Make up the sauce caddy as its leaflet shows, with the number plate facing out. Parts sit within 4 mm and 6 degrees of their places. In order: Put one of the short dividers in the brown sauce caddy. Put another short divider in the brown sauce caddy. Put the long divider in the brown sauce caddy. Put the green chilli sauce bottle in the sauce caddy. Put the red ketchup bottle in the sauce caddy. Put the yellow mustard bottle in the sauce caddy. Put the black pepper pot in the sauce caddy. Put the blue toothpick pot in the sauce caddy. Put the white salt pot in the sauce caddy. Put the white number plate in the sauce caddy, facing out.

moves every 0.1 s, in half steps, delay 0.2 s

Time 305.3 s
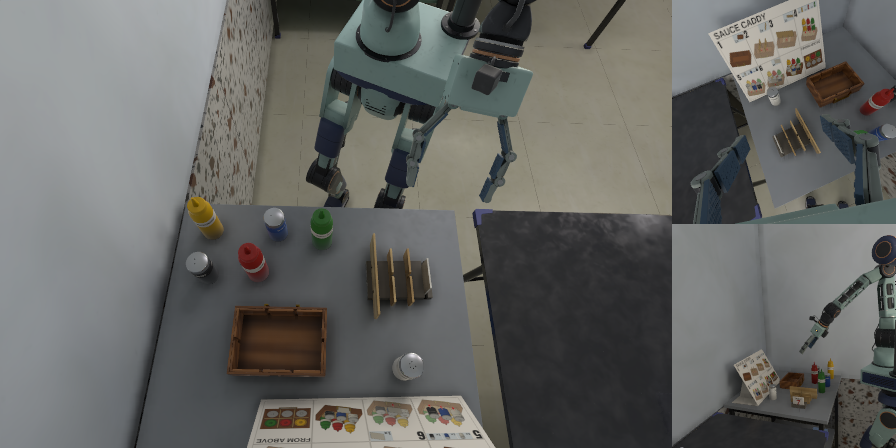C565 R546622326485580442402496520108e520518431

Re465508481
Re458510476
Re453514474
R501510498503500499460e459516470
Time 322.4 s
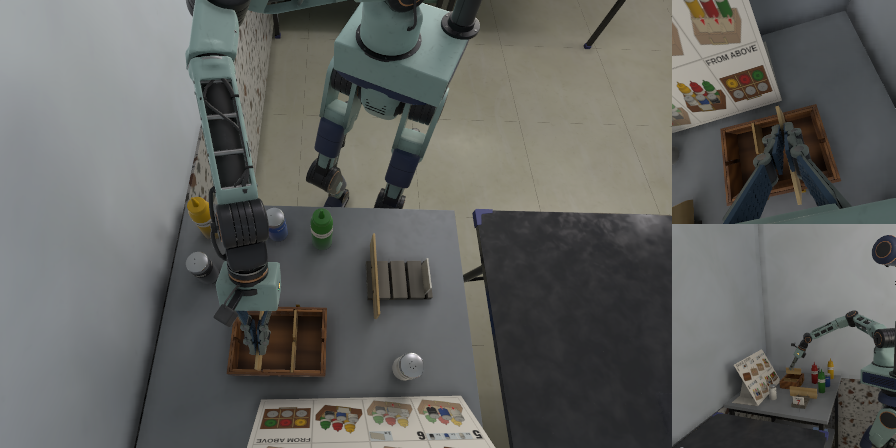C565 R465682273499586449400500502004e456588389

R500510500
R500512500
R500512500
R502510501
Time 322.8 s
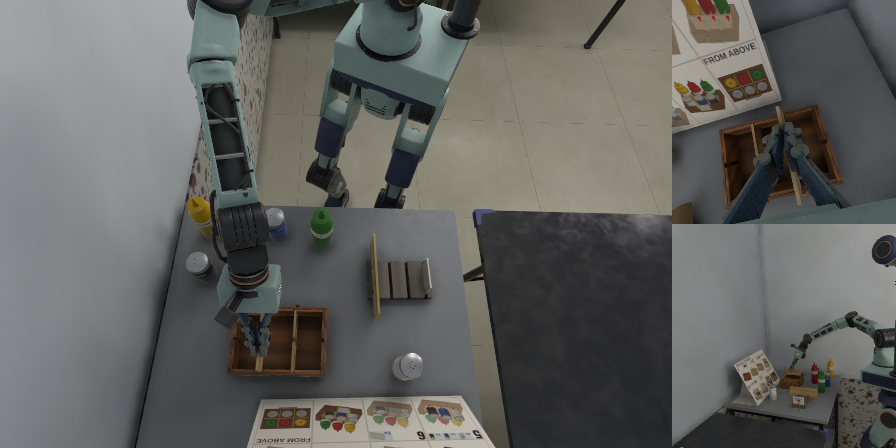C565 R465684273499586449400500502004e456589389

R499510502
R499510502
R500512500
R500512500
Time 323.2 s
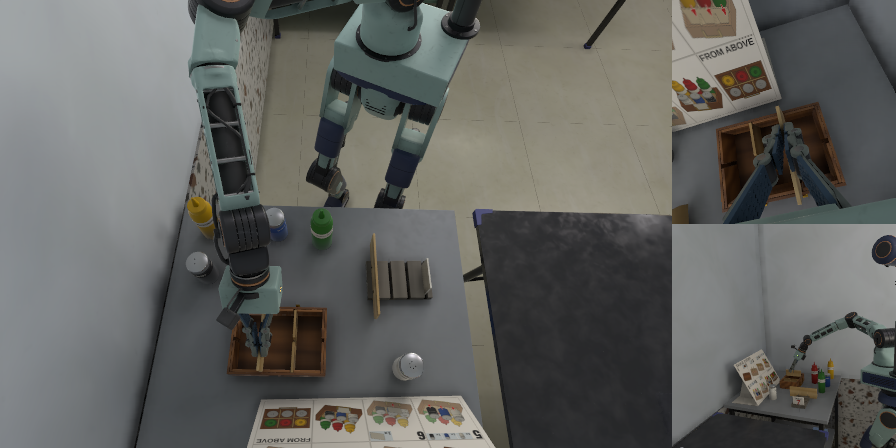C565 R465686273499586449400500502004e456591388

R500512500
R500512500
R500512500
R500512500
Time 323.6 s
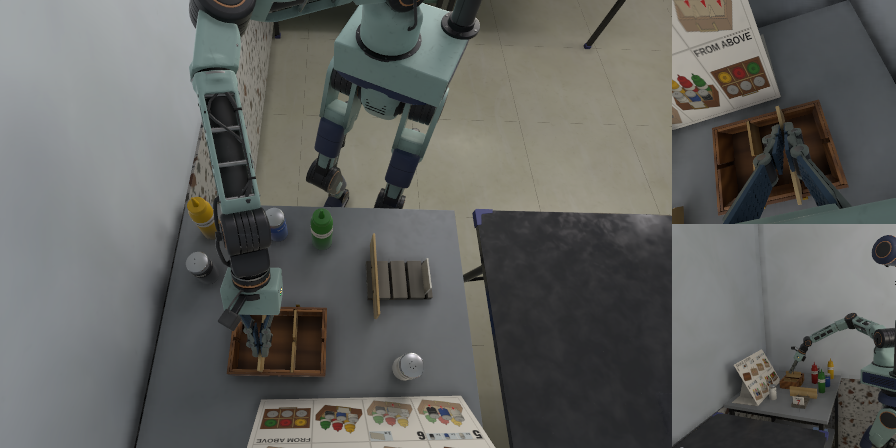C565 R465688273499586449400500502004e456592388

R500510500
R500510500
R500510500
R500512500
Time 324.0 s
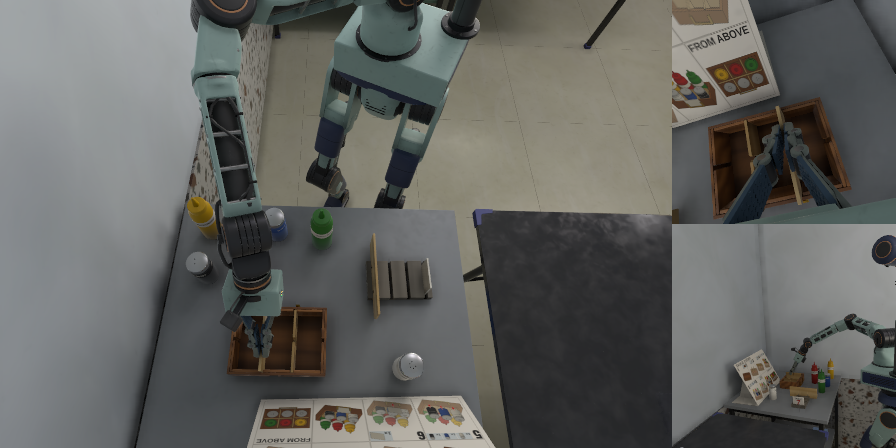C565 R465691273499586449400500502004e456594387

R500512500
R500512500
R500510500
R500510500
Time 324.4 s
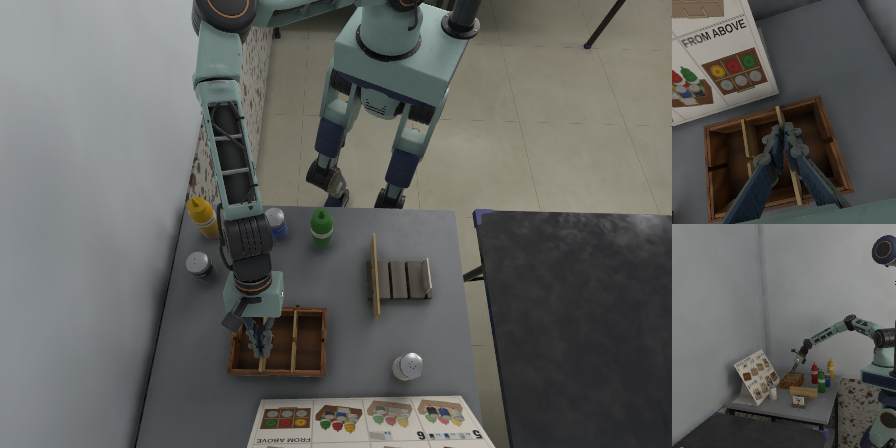C565 R465694273499586449400500502004e456595387

R502512501
R502512501
R500510500
R500508500
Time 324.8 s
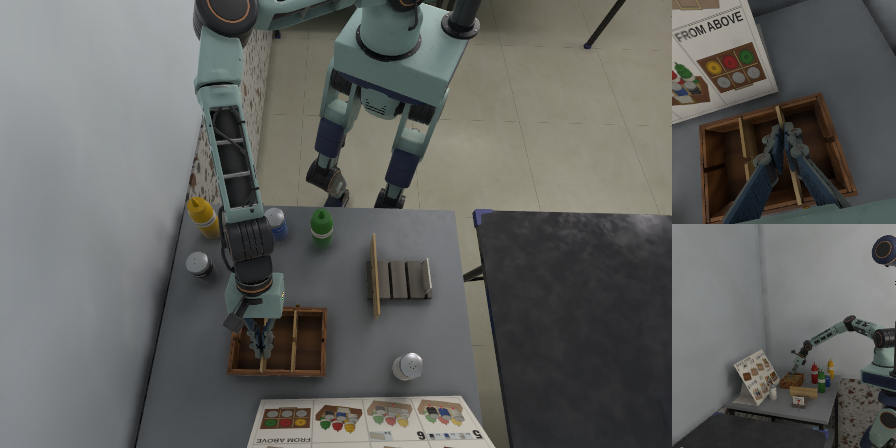C565 R465696273499586449400500502004e456596386

R500506500
hold
hold
R500502500500500500512
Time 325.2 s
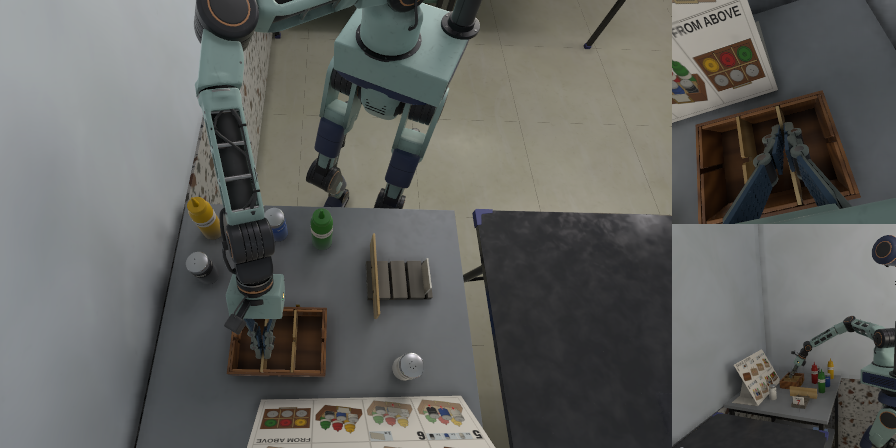C565 R465697273499586449400500502004e456597386

hold
hold
hold
R499494502
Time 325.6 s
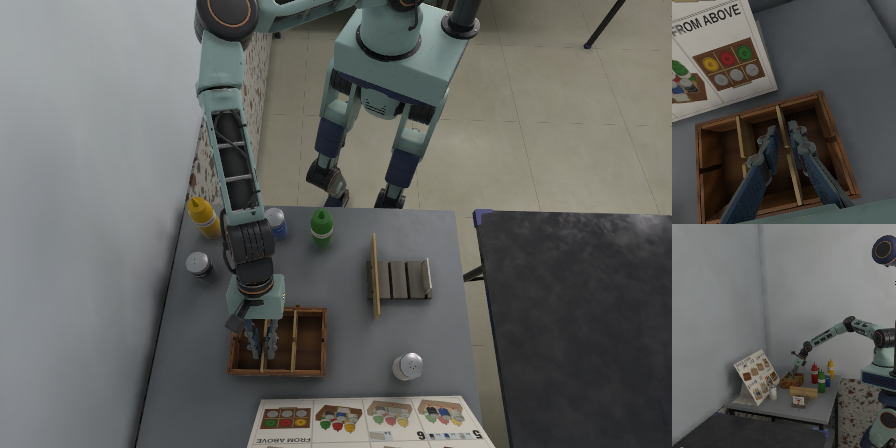C565 R465698273499586449400500502018e456597386

R500478504
R500462509
R501454512
R502452514
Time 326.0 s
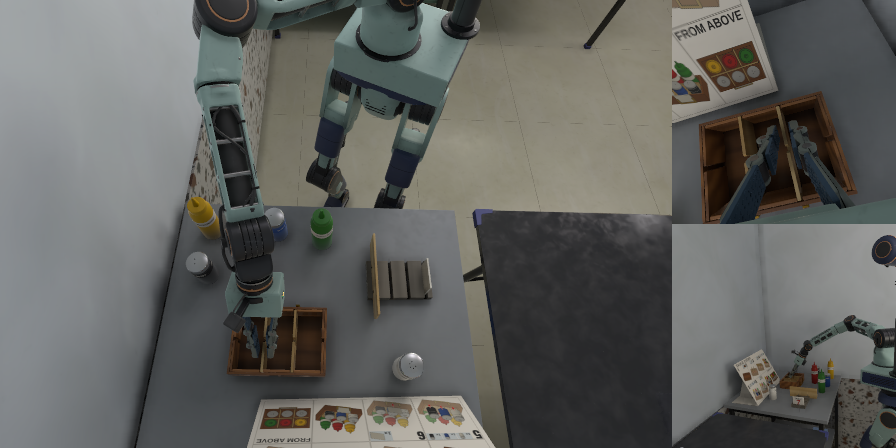C565 R465693274499586449400500502018e456594387

R504450515
R506448511499500497500
R500444504495502496500
R496436498494504495500
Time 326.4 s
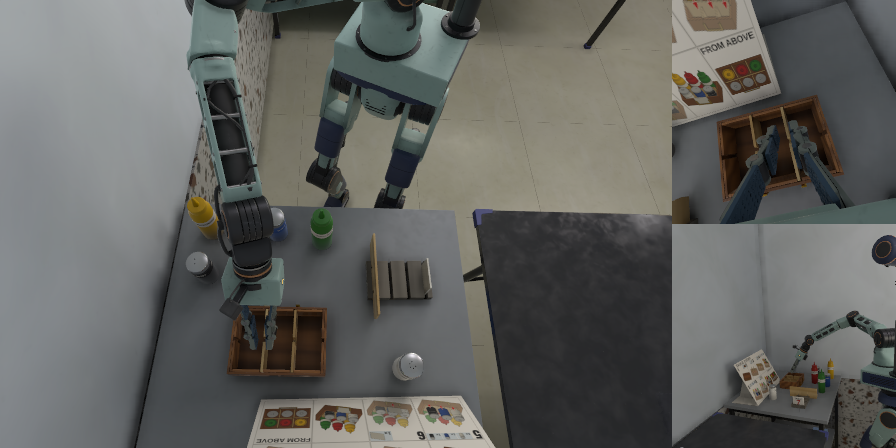C565 R466682277499586449400500502018e455587392

R496418500491506491500
R497400501487506490500
R497396505487506490500
R501394507489504491500
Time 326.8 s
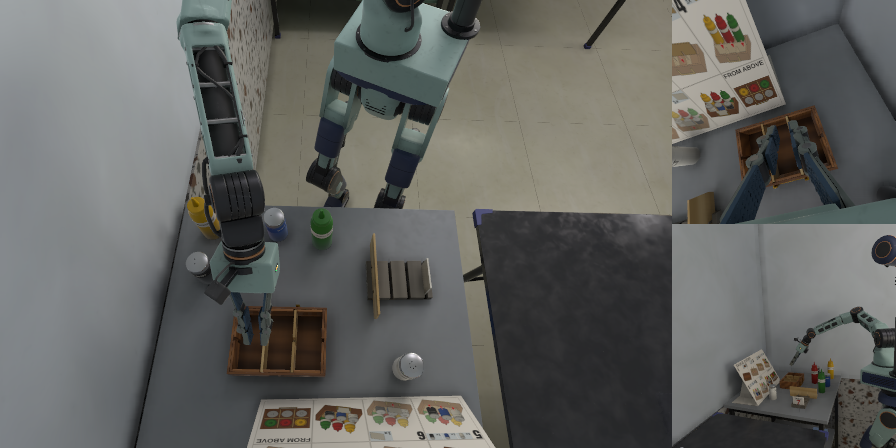C565 R465665277501582443400506506018e453579400

R502396510488504492500
R504396515488504492500
R509396519488502492500
R511398523490500493503
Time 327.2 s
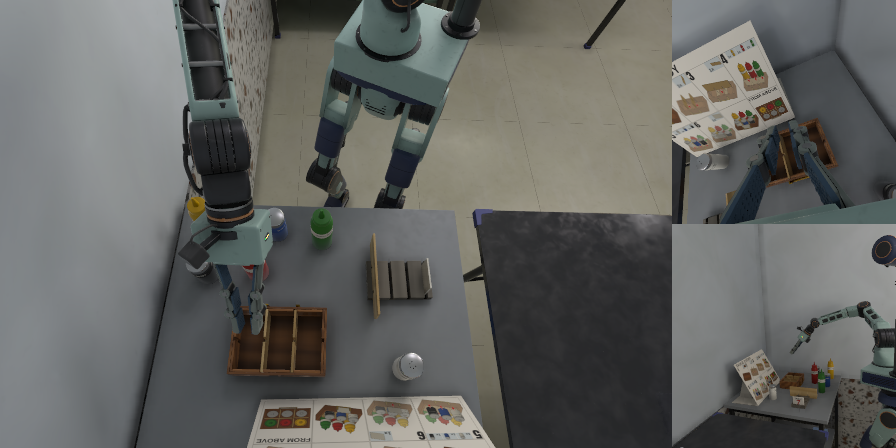C565 R466645279503577436401512509018e452573407

R513400524489500495500
R518402528489500495500
R525402531490500498500
R528406535492500498500
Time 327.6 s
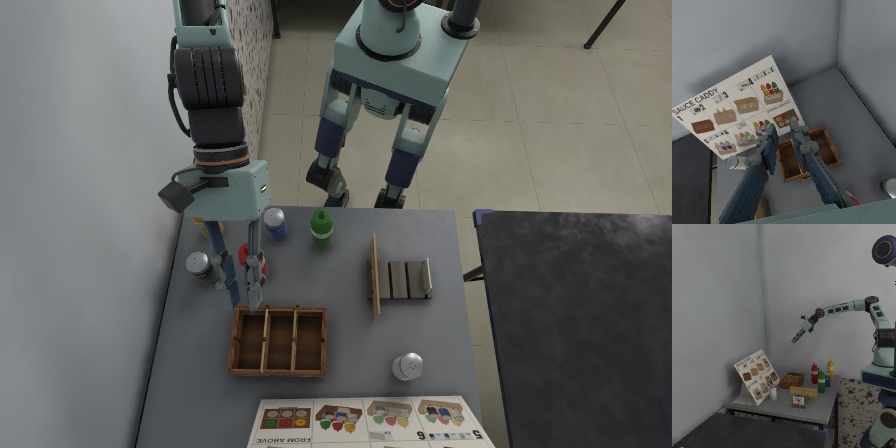C565 R469620285506570429402517508021e454563422

R535408538492498498500
R540414543492496498503
R546420548496496500503
R554426551497496503500
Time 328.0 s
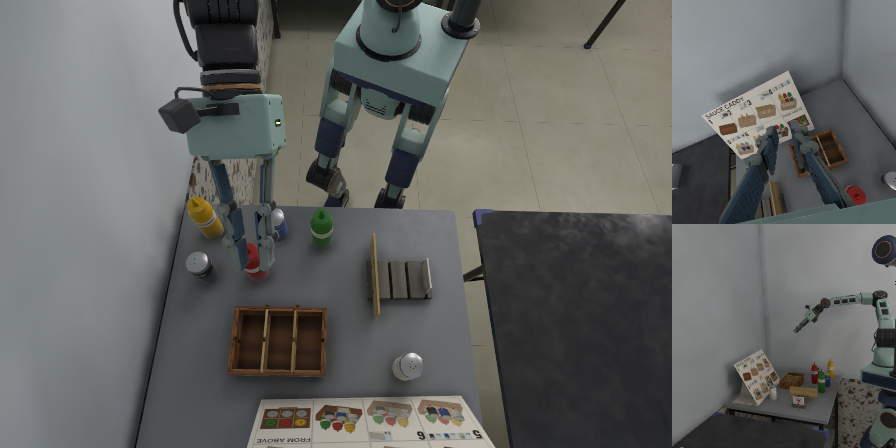C565 R477600293507566425402518506022e457555433

R562434553498496504500
R568446553500494504500
R575458557502494505500
R580474561506494507500
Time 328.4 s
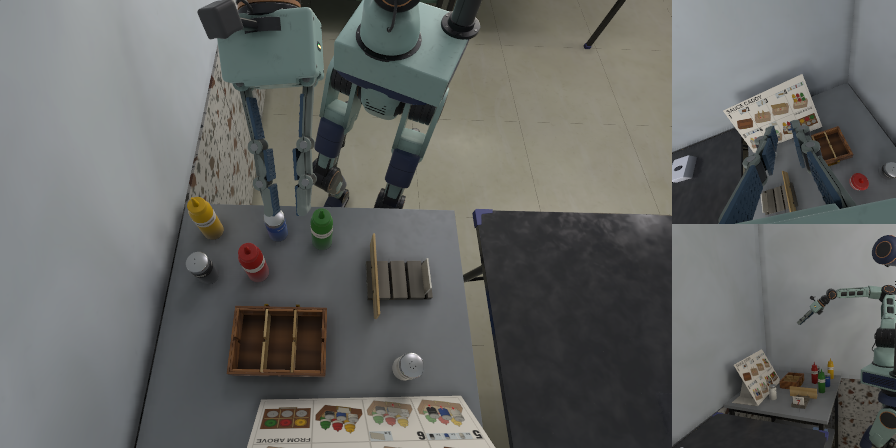C565 R490586305507565424401515503024e464547444

R583490563509494509500
R584508561514494509500
R581526559516496509500
R577542558517496510500e526478501
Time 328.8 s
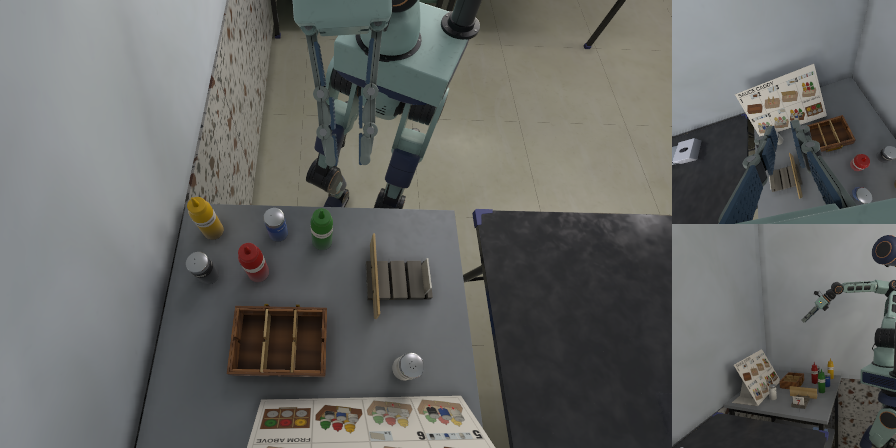C565 R505583317506568427400509501024e470542450

R567552555520496509500
R556556550521496507500
R541548539517498506500
R525532527512500503500
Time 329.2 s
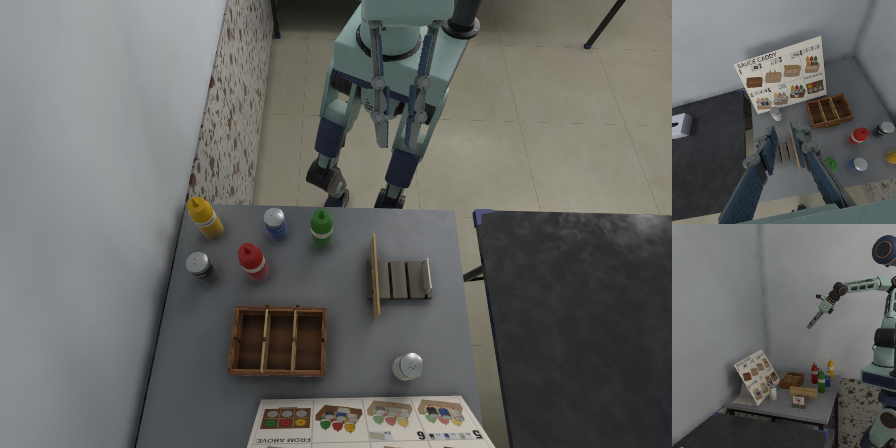C565 R521592329502578437400502499024e477536451

R509516513
R501506503
hold
hold
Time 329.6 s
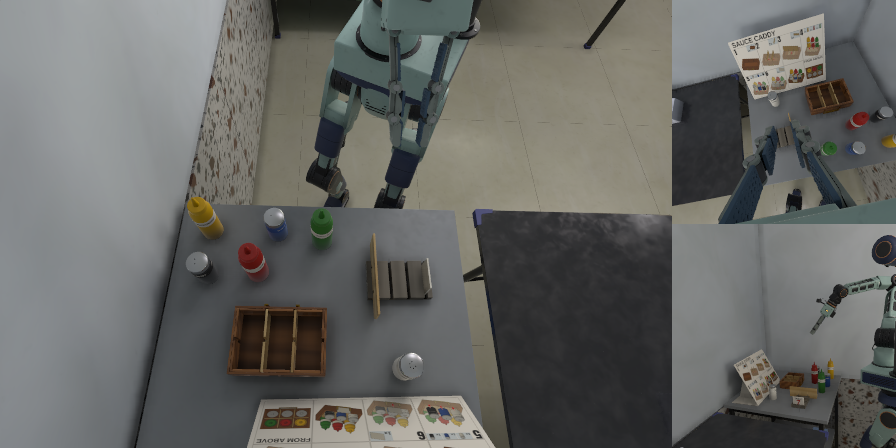C565 R526598334500582442400500499024e480534449

hold
hold
R501500498e510494502
R503500495497502501500e525484507
R502502490497502503500e537478510
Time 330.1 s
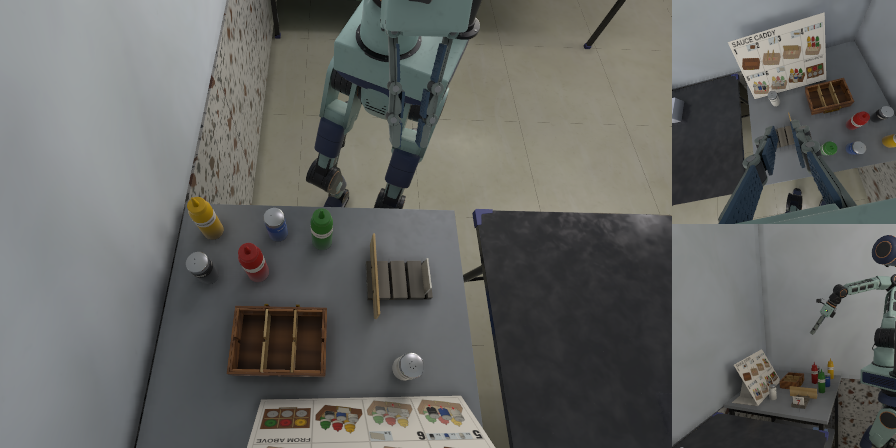C565 R526598334501582442400500499024e480534449

R503504488497504503500e546474510
R502508486497504503500e558470509
R500512480497504503500e568466505
R497520477495506502500e576466498
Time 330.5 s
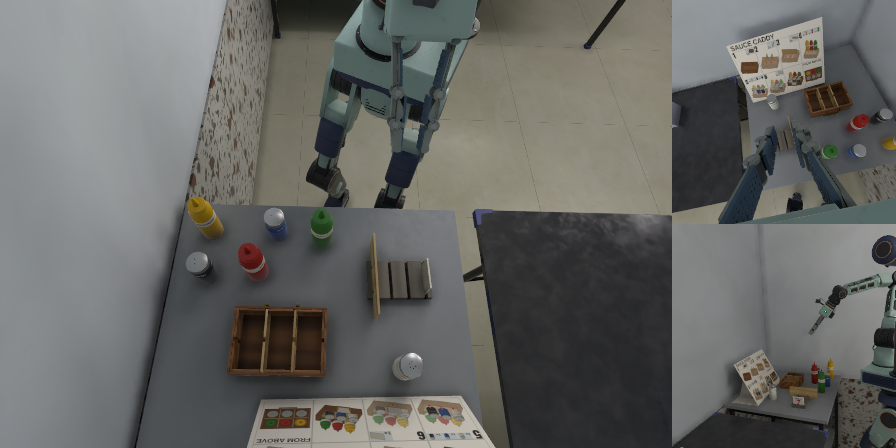C565 R526599331498580441400498501024e487529451

R493528472495508502500e582468489
R487538470497508501500e588470477
R482546467499510502500e587474463
R472558465497512501500e587478450
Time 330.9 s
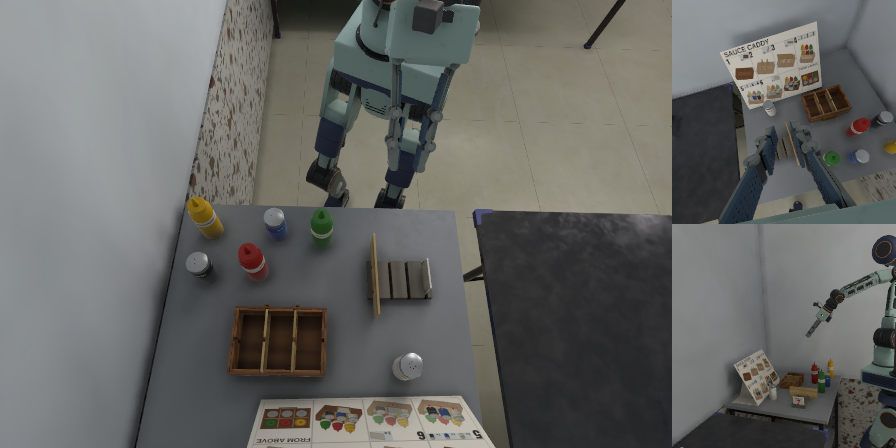C565 R525605325493579439400497507024e509520448

R463568465498512499500e582484437
R455574468498512499500e570492424
R452582471500512500500
R455588477500510500500
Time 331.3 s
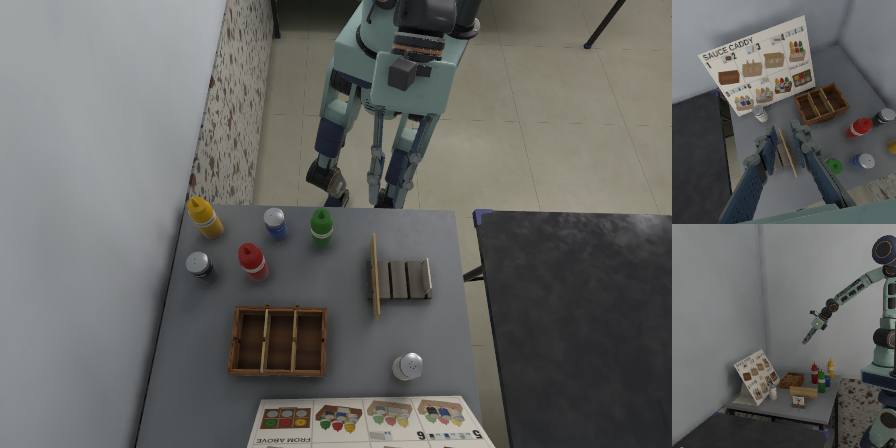C565 R517619318488578439401497516024e526517434

R465590480500506500500
R479590484
R498590486500496500500
R522586490502488501500
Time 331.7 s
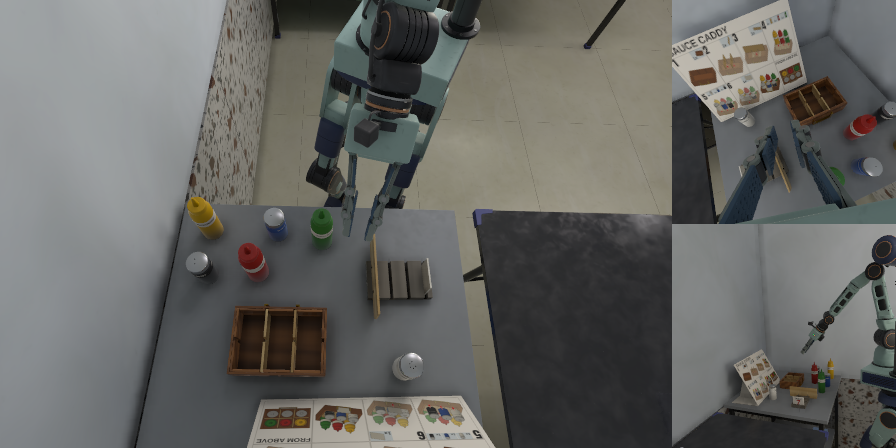C565 R510639313485579440402497521024e535520413

R537582495504484502500
R547576499503482499500e534534432
R549568503503482499500
R549560507503482499500
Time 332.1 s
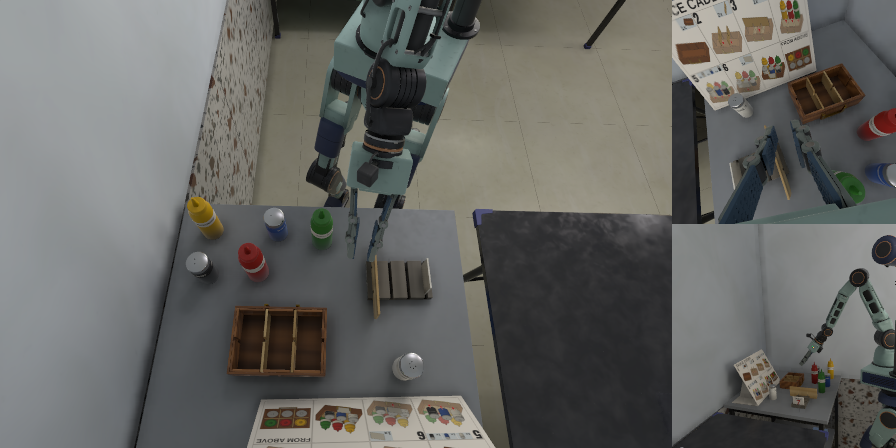C565 R516657312491580440401496511024e541526396

R544550509503484499500
R535540510503488497500
R525528507503490497500e514516480
R514516504e512510488
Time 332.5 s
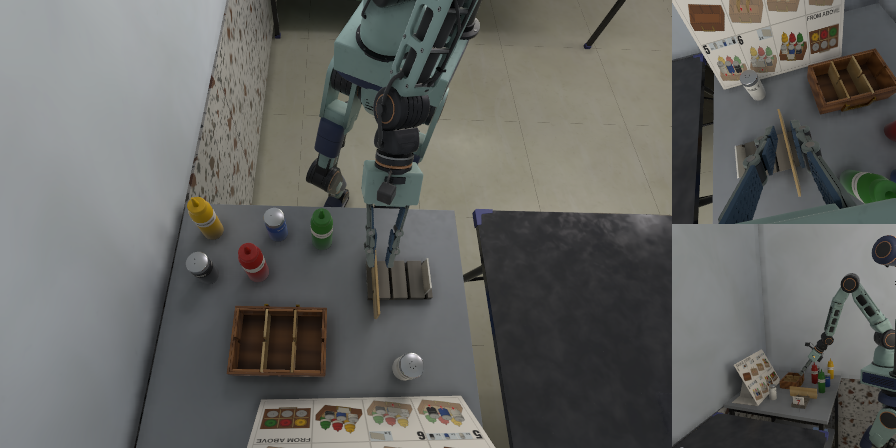C565 R525668313497581441400497500024e546531389

R507506503500498500500
hold
R500500500
hold
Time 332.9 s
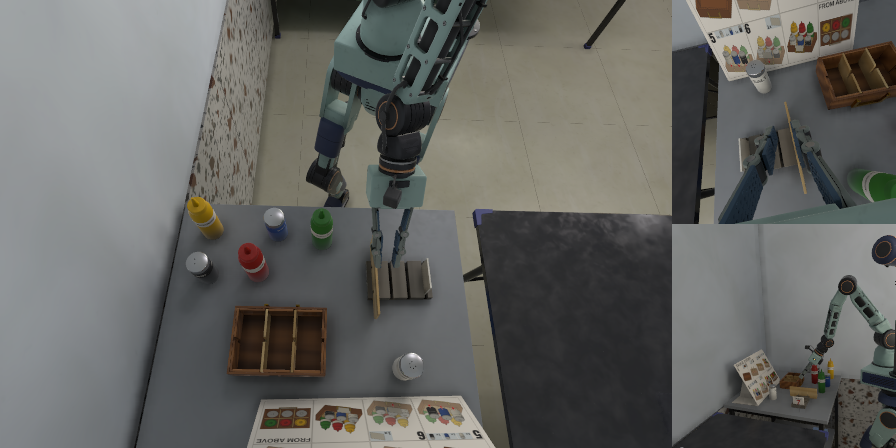C565 R528671314500581442400497496024e548534386

hold
R497510503501500498500
R492526507502502496500
R489542510
R487552509501502498500
R490548507501502498500
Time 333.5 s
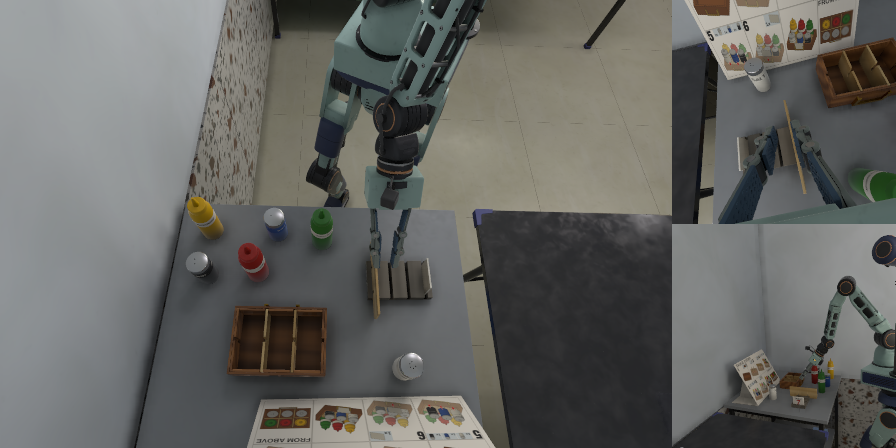C565 R527674315501582442400499497024e548537381

R494536504
R497520501
hold
hold
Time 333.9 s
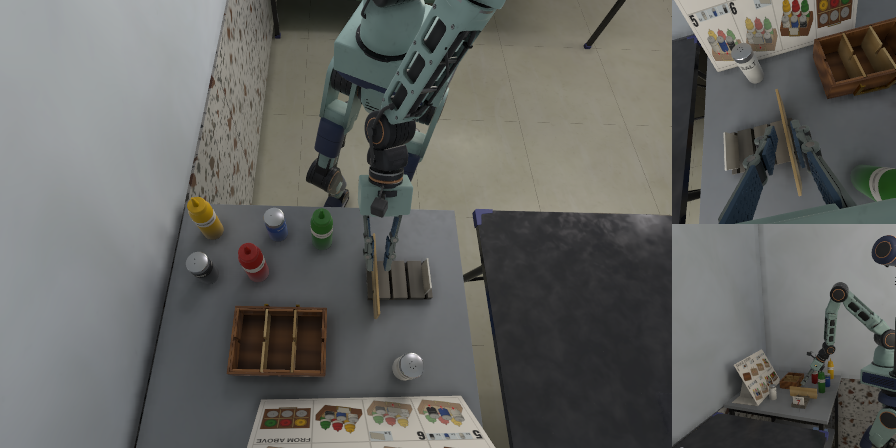C565 R525683316501582443400500498024e550544374

hold
R501514498
R503528495
R502536492
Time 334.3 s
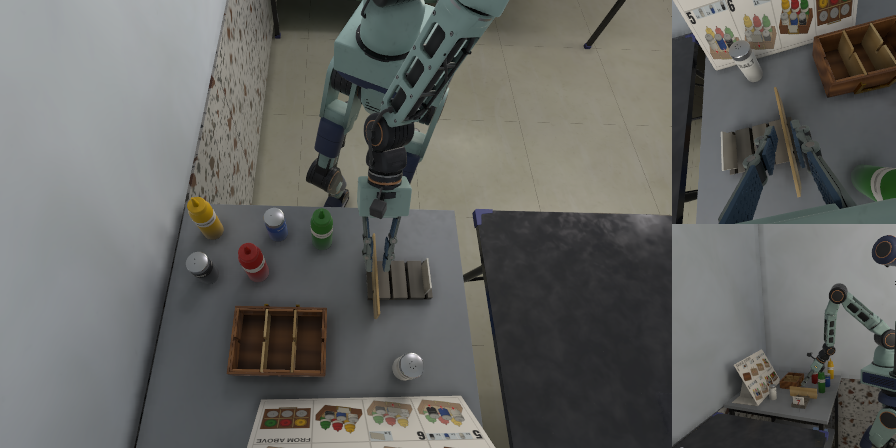C565 R525684316501582443400500498024e551545373

R500534491
R499528493500502500500
R501518494
R502510496
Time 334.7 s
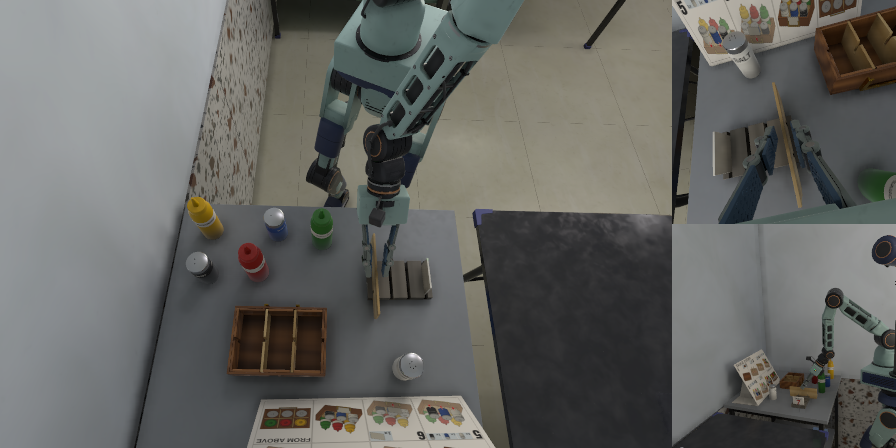C565 R525691314501582443400500498024e552551368

hold
hold
R500498500500500500476
hold
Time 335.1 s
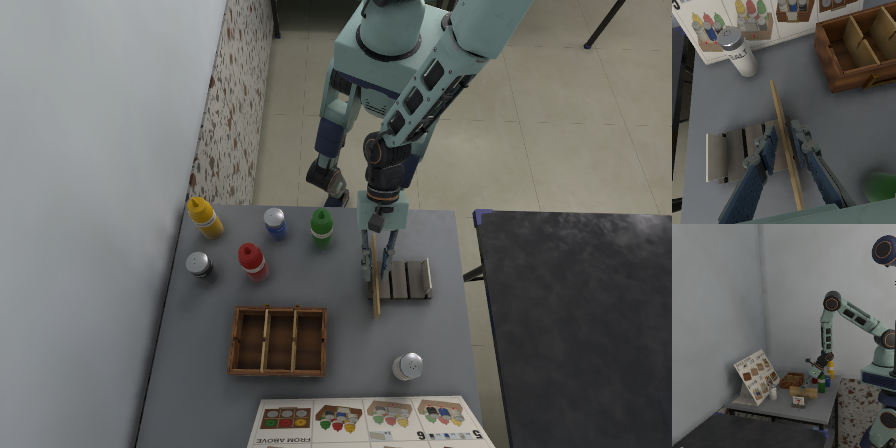C565 R525693314501582443400500499024e553554366

hold
hold
hold
hold
